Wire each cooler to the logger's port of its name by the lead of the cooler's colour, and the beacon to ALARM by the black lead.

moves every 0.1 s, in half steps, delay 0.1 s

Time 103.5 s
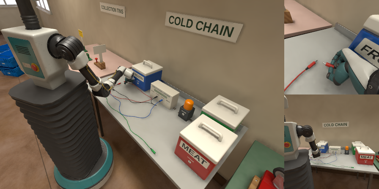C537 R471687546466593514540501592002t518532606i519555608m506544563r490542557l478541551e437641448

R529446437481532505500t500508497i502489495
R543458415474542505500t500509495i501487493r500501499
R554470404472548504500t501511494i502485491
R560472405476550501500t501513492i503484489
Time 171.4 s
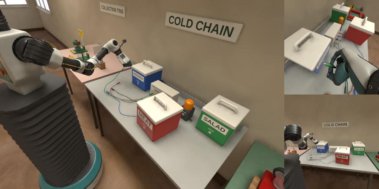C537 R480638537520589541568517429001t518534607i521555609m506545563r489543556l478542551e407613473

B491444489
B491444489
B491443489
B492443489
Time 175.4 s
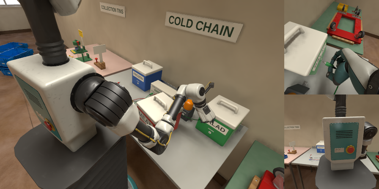C537 R598650391515589542559526424001t520534606i521555609m506545563r489543556l478542551e520634345

R505580419502494516500t500508495i499487492
R501584430501494514500t500510493i498486490
R494588459499496511500t500512492i499484488
R485588491495500509500t500511493i501485490
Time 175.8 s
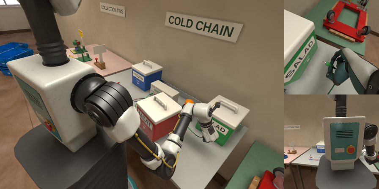C537 R599668375503590544560533427001t520534606i520555609m506545563r489543556l478542551e523636321

R488574514495502507500t500512493i502485490
R500552523495500504500t500510494i502487492
R509532521t500512493i502485490
R511516517t500507495i502489493m500501499
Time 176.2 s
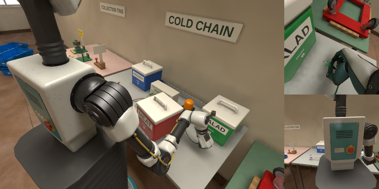C537 R597683378499591541558534426001t520534606i519555609m506545563r489543556l478542551e520638325

R506506508t500506496i502490494
R502500503t499506496
hold
R498496501
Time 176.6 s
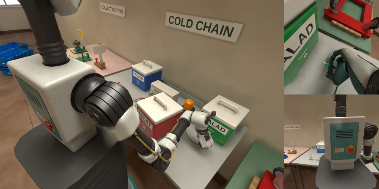C537 R599685379499591541558534426002t520533607i524555609m506546562r489543556l478542551e520638329

Ri497489493m500499501
hold
hold
Rt501506495i502490494
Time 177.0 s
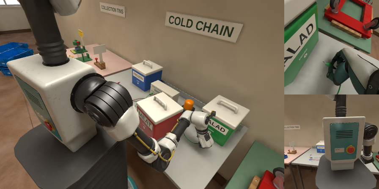C537 R599685379499591541558534426001t519534607i519555609m506545563r489543556l478542551e520637329

hold
R498496497
hold
hold
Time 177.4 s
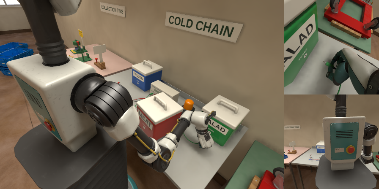C537 R599684379499591541558534426001t520534606i519555609m506545563r489543556l478542551e520637328

hold
R509496508500496500500
R518494516502494499500
R522494521502492499500
R519496521502492499500t499506496
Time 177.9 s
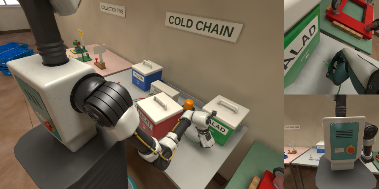C537 R601684381499591541560534427001t520534606i519555609m506545563r489543556l478542551e521637330

R516496518502492499500
R515496516502494499500
R514494515502494499500
R510494513502496499500
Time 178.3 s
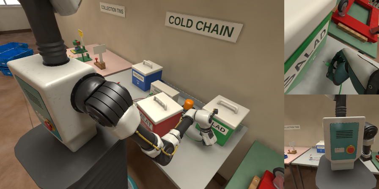C537 R606684384497591542564535431001t520534606i519555609m506545563r489543556l478542551e524635334

R510494513502496499500
R509496511500496497500
R506496508500496497500
R505496506
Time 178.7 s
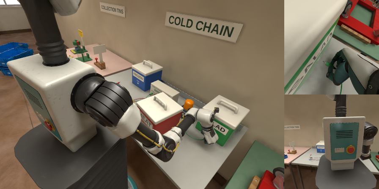C537 R608684387496590543566534434001t520534606i519555609m506545563r489543556l478542551e526633337

R504496505500498500500
R502496503500498500500t498506496
R500496503
hold
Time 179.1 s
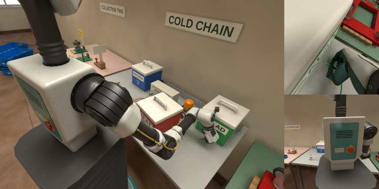C537 R610684388495590543568534435001t520534606i519555609m506545563r489543556l478542551e526632339

hold
hold
R498496501500502500500
R502496503
R504496505500502500500
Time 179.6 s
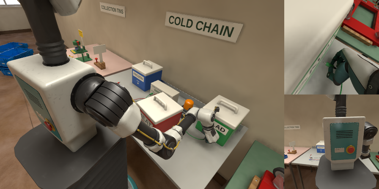C537 R610684389496590543567534435001t519534607i519555609m506545563r489543556l478542551e526632339

R504496505
R504496505
R504496505
R502496506
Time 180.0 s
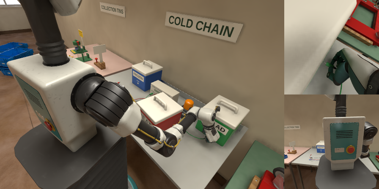C537 R611684390496590543567534434001t519534607i519555609m506545563r489543556l478542551e527631341

R502496506
hold
Rt500507495i503487492
Rt500509494i503486491
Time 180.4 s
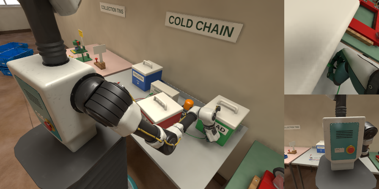C537 R612684390496590543567534434001t518534606i519555609m506545563r489543556l478542551e528630343

Rt500511493i504484489
R500494503t500515490i504481486
R502494506498506501500t501518488i505479484
R506494511497512502500
R505494513497512502500
R507494512498510501500
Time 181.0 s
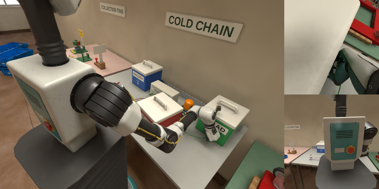C537 R613684391497591542563534431001t518534606i519555609m506545563r489543556l478542551e529629345

R509492511500506500500
R511492511
R511494511
R511494511
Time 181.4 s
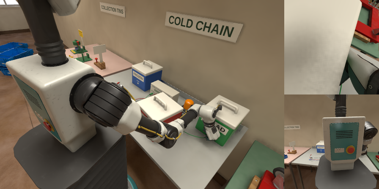C537 R614684392498591541560534428001t516534606i519555609m506545563r489543556l478542551e530627348

hold
R507494509
hold
hold
hold
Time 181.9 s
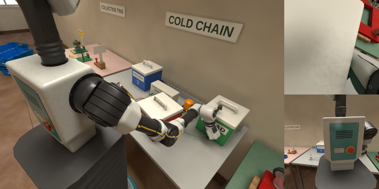C537 R614684392498591541560534427001t516534606i519555609m506545563r489543556l478542551e530626350

hold
R510494510
R511494511
hold
R511494511
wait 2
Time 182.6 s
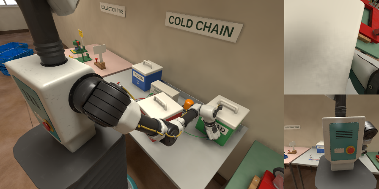C537 R614684393498591541560534427000t515534606i519555609m506545563r489543556l478542551e531625350

R504494505
R497496500
R495496497
R495496497
hold
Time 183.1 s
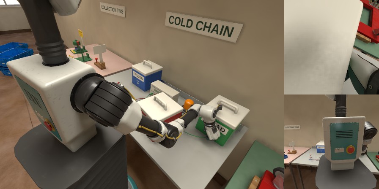C537 R614684392498591542560534428001t516534606i519555609m506545563r489543556l478542551e530627348

hold
Rt502514490i504482487
R496496498t502510494i503486491m500501499r500501499l500501499
Rt501505497i502493496m500500499r500500499
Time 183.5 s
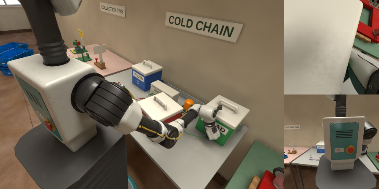C537 R614684392498591542560534428001t517534607i519555609m506545563r489543556l478542551e530627348

R497496500t499500500i500499500m500499500r500499500l500500501
R500496500t499498500i499502500m500499501r500500501l500499501
R498496501t500496500i499504499
R495492497t499490499i498512498m500500503r500499502l501499502
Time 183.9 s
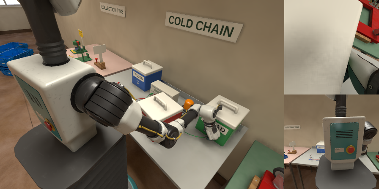C537 R614684392498591541560534428003t517532607i518557610m506544563r490543556l478542551e530627348

R489486493t500488500i499513498m500499506r500497503l501499503
R483478485t500496499i499508499m500500507r500496505l501497504
R473470478t501502500i500502500m500500506r500499506l501499505
R466468473m500500505r500500505
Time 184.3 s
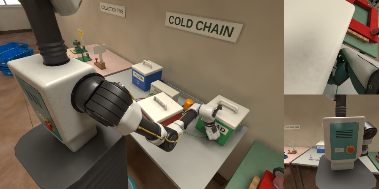C537 R612681390498591541560534428018t517523606i517569608m506544569r490540560l478539554e529629345

R462470471i500499500m500500504r500500502l501500503
R469476476r500500502l500500502
R479484483r500500502l500500502
R488490491m500500501
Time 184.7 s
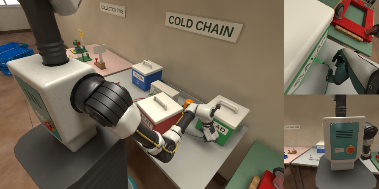C537 R605676385498591542560534428014t517526607i517568608m506544574r490540564l479539558e525633336

hold
R497494500r500500501
hold
hold
hold
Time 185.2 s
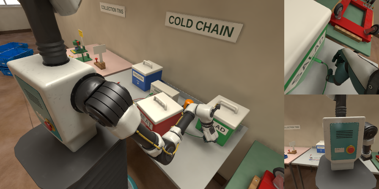C537 R604676384498591542560534428014t517526606i517568608m506544574r490540566l478540559e525634334

R499460511495496491500
R502422522489492483500
R499394528487492477500
R494386525486494473500
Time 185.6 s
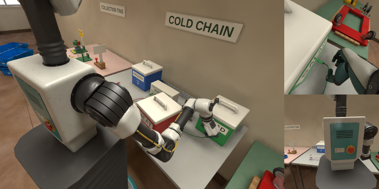C537 R605665387504593537565526428014t517526606i517568608m506544574r490540566l478540559e525634337

R489378519486498473500
R486378511487500474500
R484388502490502477500
R482410496494504482500
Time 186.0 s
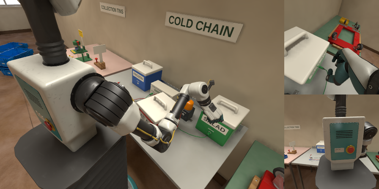C537 R604641390521594528569506428014t517526606i517568608m506544574r490540566l478540559e523632346

R486446498497504490500
R493478501
R497496500
hold
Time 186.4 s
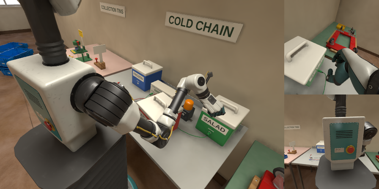C537 R602631390527593525568500426014t517526606i517568608m506544574r490540566l478540559e522631351

hold
hold
B500501500
B501505501
B503511502
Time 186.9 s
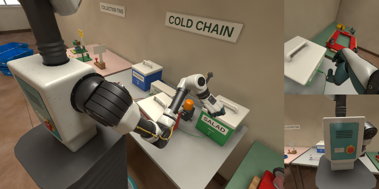C537 R602632389527593525568500426014t517526606i517568608m506544574r490540566l478540559e522631351

B504518504
R494494505499500498500 B506525505
B507531506
B508536507
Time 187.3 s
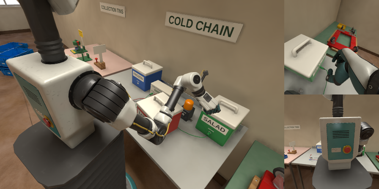C537 R597632396527593526568500427014t517526606i517568608m506544574r490540566l478540559e517631357

B509542509
B510547510
B511551510
B512555511
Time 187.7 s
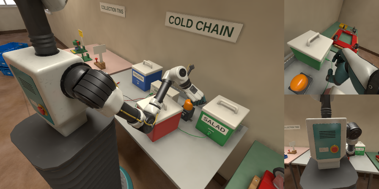C537 R584632413527593526570500429014t517526606i517568608m506544574r490540566l478540559e505631372

B513559512
B514562512
B514566513
B515569514
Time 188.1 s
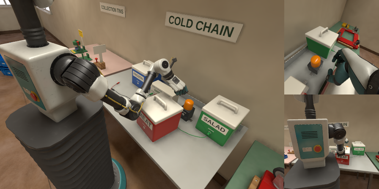C537 R564632437526593527573500431014t517526606i517568608m506544574r490540566l478540559e486631393

B515570514
B515571514
B515572515
B516573515
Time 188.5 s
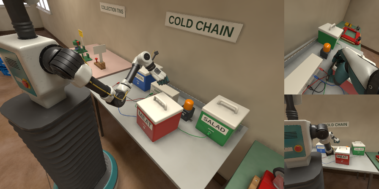C537 R539632465525593528575500434014t517526606i517568608m506544574r490540566l478540559e464631417

B516571514
B515572514
B515571514
B515568514
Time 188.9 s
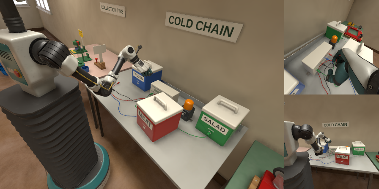C537 R512632492523593529578500438014t517526606i517568608m506544574r490540566l478540559e439631441

B514566514
B513563513
B513559512
B512556511
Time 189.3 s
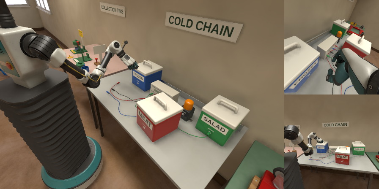C537 R486632516522593530581500441014t517526606i517568608m506544574r490540566l478540559e415631462

B511551510
B510547509
B509541508
B508535507
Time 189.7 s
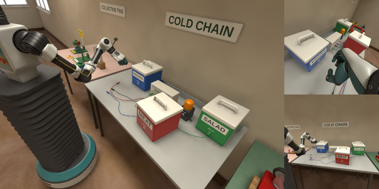C537 R465632534521593531582500443014t517526606i517568608m506544574r490540566l478540559e396631478

B507530506
B505524505
B504518504
B503512503
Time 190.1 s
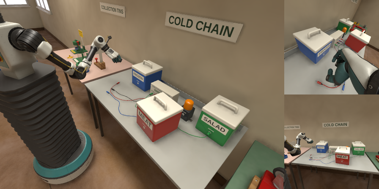C537 R452632545521593531583500445014t517526606i517568608m506544574r490540566l478540559e384631487

B501506501
hold
hold
hold
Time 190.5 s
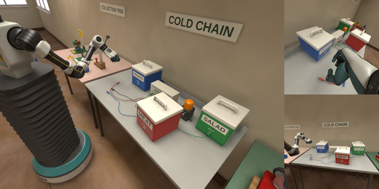C537 R449632547521593531584500445014t517526606i517568608m506544574r490540566l478540559e381631489

hold
hold
R498524507
R503556510499502498500
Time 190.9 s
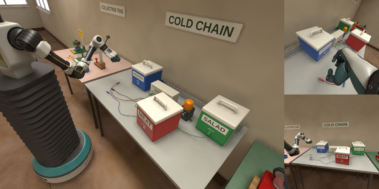C537 R449632547521593531584500445014t517526606i517568608m506544574r490540566l478540559e381631490

R504584515
R501592514500502497500
R496598511500500497500
R491596507
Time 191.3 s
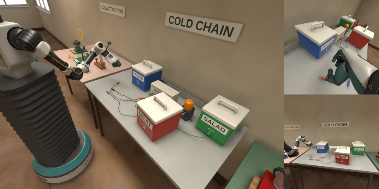C537 R450648550522593530583499444014t517526606i517568608m506544574r490540566l478540559e377634487

R487596505
R482594504502498499500
R479588499501498502500
R481574495501498502500
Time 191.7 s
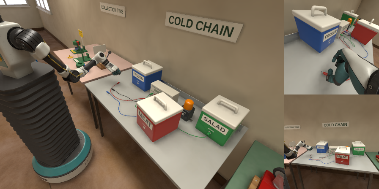C537 R448669552522593530583498445014t517526606i517568608m506544574r490540566l478540559e372637484

R483558495501498502500
R483546495501498502500
R489524496
hold
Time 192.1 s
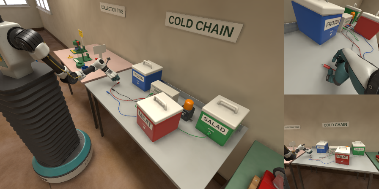C537 R445683551520593531584500446014t517526606i517568608m506544574r490540566l478540559e369639482

hold
R507514502500492500500
R512532506500486500500
R514538505500484500500
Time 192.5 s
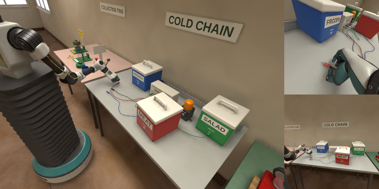C537 R445686551520593532585500448014t517526606i517568608m506544574r490540566l478540559e369639482

R511532504500486500500
R506524501
R500516500
R497510500
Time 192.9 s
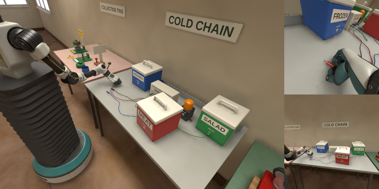C537 R448693552516593533590500456014t517526606i517568608m506544574r490540566l478540559e371639482

R497508500
hold
hold
R502500499t500505500i500495500
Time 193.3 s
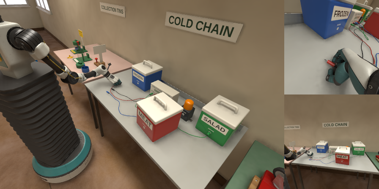C537 R448695552516593534590500456014t517527606i517568608m506544574r490540566l478540559e371639482

R503498498
R503498498i501495500
R503498498i501495500
R502496499i501495500
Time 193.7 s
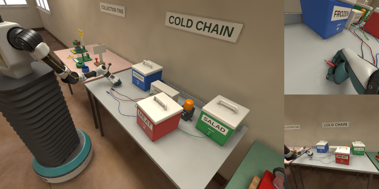C537 R448695552516593533590500456008t518531606i518563608m506544574r490540566l478540559e371639482

Rt500501500i500495500
R499496498t500503500i500495500
Rt500504500i500495500
Rt500501499i500498499
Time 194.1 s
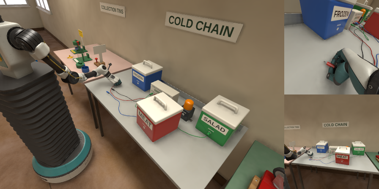C537 R449695552516593533590500456003t518532606i518558608m506544574r490540566l478540559e372639482

Rt500506497i501494496m500500497r500500498l501500498
Rt501510494i502490493r500500497
R498494501t501511494i502490493m500500497l501500497
R498488501t502512495i503489494m500500497r500500497
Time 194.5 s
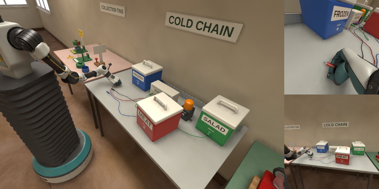C537 R449695552516593533590500456001t517534605i519556607m506544572r490540564l479540558e372639482

R497484500i502489494m500500497r500500497l500500498
R499478498m500500497l500500498
R499472498t503509495i495492495m500500497r500500497l500500498
R497468500t503506497i494495497m500500497l500501498
